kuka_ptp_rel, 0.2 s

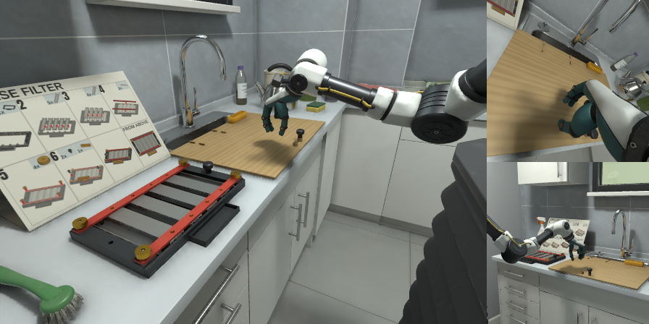R joints 18 36 91 19 -73 29, 515 -491 85, 1 0 -100, 88 -47 1, 35, tips 15 22 124, 23 72 125, 6 72 125, -10 40 66, -22 39 60. Torso joints 356. Base. Camera 271 295 359, 37 -82 -43, -91 -40 -2

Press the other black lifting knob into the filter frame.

PTP_REL {A1 -3.68, A2 6.65, A3 -1.21, A4 4.28, A5 3.33, A6 4.96}
